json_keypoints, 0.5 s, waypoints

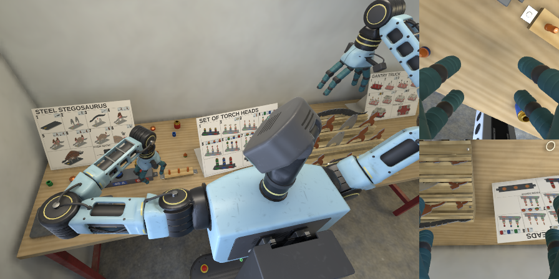R 328 -341 532, 0 0 -100, 0 100 0, 112, tips 19 -66 131, 19 66 131, -19 66 131, -19 -66 131. L 361 322 153, 0 1 -100, 52 -86 -1, 50, tips 19 33 131, 19 -33 131, -19 -33 131, -19 33 131. Base. Camera -176 232 922, 65 -18 -74, -21 -98 5
{"right": {"points": [327.8, -341.4, 652.2, 327.6, -407.3, 532.2, 327.5, -275.6, 532.1], "thumb": [18.6, -65.8, 131.2], "index": [18.6, 65.7, 131.2], "middle": [-18.6, 65.7, 131.2], "ring": [-18.6, -65.7, 131.2]}, "left": {"points": [360.2, 320.6, 272.9, 378.8, 292.2, 152.5, 342.5, 352.4, 153.3], "thumb": [18.6, 33.3, 130.7], "index": [18.6, -33.2, 131.0], "middle": [-18.6, -33.2, 130.6], "ring": [-18.6, 33.5, 131.1]}, "base": [0.0, 0.0, 0.000]}

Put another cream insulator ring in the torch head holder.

{"right": {"points": [328.3, -342.3, 651.9, 328.0, -408.0, 531.8, 327.9, -276.3, 531.9]}, "left": {"points": [300.7, 120.8, 252.1, 330.6, 102.6, 132.1, 269.9, 138.4, 132.2], "thumb": [18.6, 33.5, 130.7], "index": [18.6, -33.5, 131.1], "middle": [-18.6, -33.5, 130.6], "ring": [-18.6, 33.8, 131.2]}, "base": [0.1, 0.1, 0.000]}
